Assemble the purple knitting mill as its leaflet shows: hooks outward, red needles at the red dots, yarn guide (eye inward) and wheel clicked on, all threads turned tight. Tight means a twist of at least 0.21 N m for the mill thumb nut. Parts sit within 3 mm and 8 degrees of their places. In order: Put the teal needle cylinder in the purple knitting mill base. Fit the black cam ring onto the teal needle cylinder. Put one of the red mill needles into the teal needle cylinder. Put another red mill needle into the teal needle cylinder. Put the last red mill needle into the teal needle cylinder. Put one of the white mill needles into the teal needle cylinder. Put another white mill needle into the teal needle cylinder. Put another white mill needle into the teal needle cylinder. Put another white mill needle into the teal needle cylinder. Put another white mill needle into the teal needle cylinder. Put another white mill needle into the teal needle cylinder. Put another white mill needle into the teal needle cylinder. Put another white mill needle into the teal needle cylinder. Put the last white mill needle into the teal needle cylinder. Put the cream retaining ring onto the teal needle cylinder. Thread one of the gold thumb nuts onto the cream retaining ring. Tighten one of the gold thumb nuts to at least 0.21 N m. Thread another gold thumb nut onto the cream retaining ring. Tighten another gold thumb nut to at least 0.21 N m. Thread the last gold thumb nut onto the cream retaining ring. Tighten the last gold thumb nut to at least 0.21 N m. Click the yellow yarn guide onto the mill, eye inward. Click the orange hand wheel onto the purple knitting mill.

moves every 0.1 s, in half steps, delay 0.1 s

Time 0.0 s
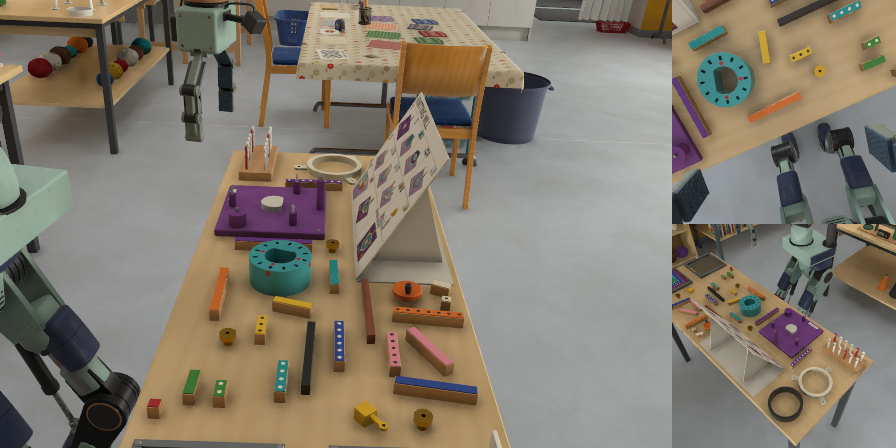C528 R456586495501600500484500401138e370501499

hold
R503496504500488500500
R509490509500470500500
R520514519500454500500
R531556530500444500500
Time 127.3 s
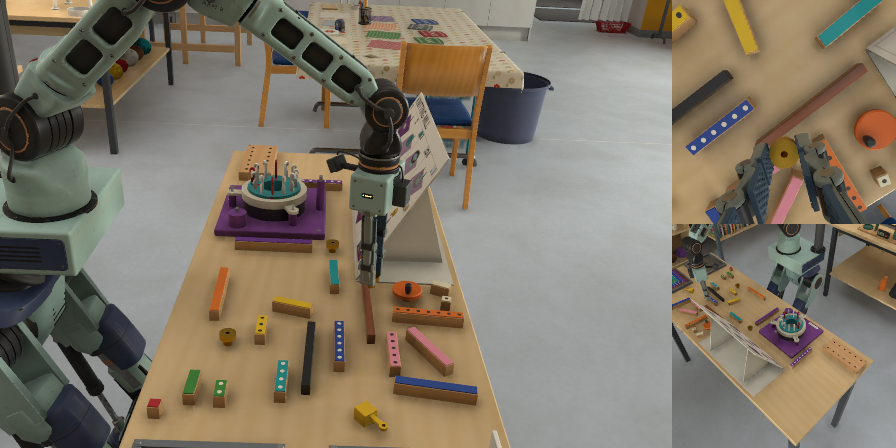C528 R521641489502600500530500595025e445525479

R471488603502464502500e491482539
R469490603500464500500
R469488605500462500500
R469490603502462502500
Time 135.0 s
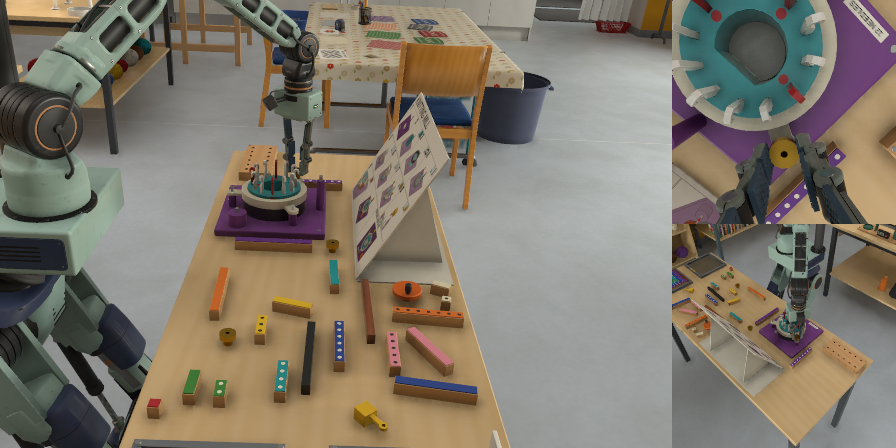C528 R484649610500600501415500553029e429536557

R502502498500498500500
R500498502
R498498502500476500500
R498500502500434500500
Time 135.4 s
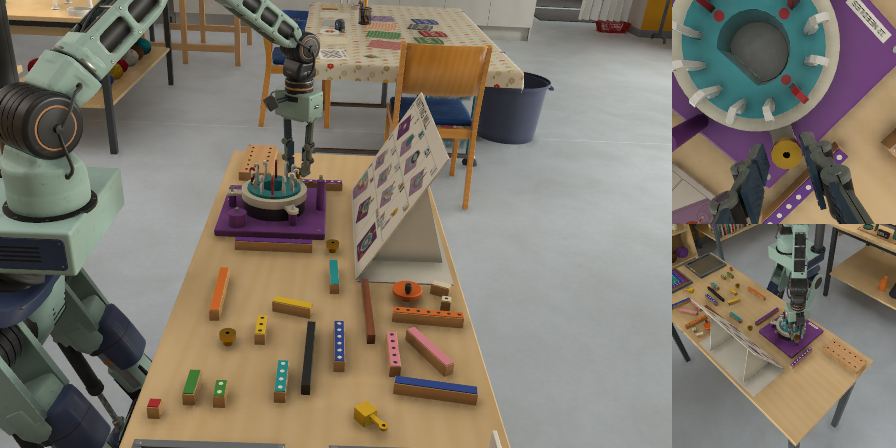C528 R484649611500600501411500546033e429536557

R500500500500406498500
R500500500500396500500
R500500500498396500500
R502500500500396500500e527502477
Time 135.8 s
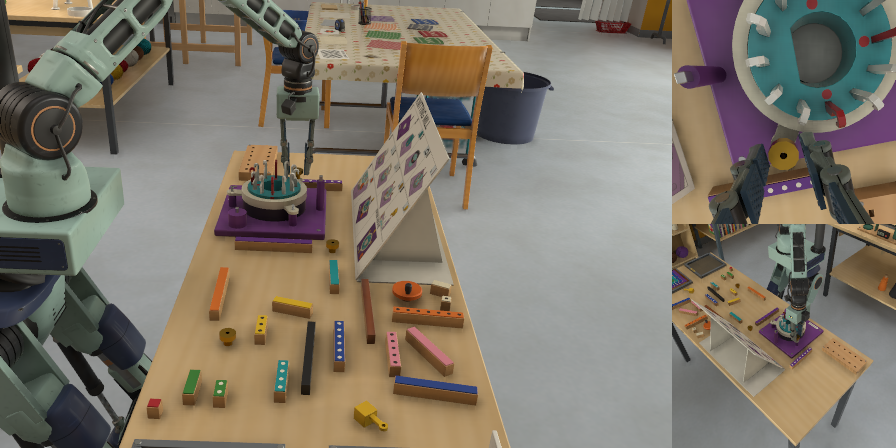C528 R484649610501600500403501474033e433536553

R500500500500396500500
R500500500500396500500
R498500502500396500500
R500502500500396502500
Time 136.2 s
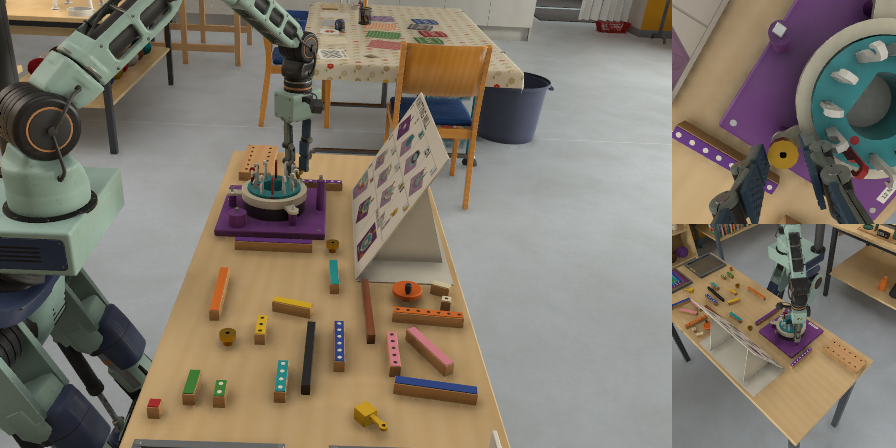C528 R484649611501600501459501409033e438536549

R500502500498396502500
R500500500500398500500
R498500500500394500500e525506475
R500500498500394500500
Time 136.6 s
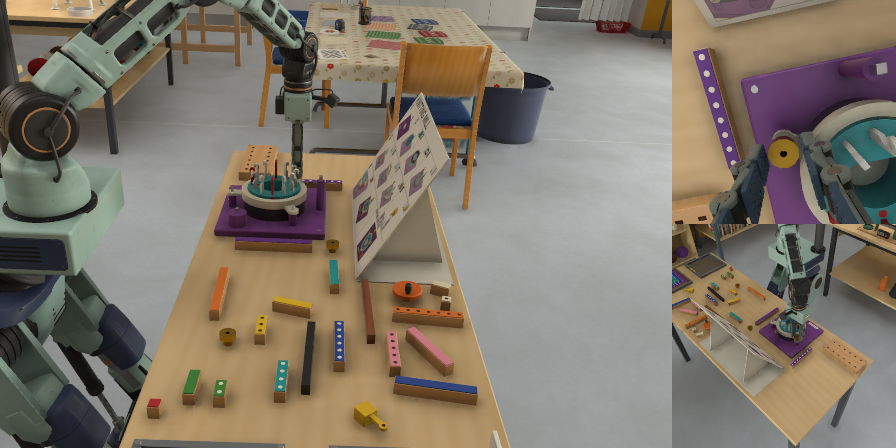C528 R484649611501600501526500403033e443537544

R500500500500396500500
R498500502500398500500
R500500502500396500500
R500500500498394502500
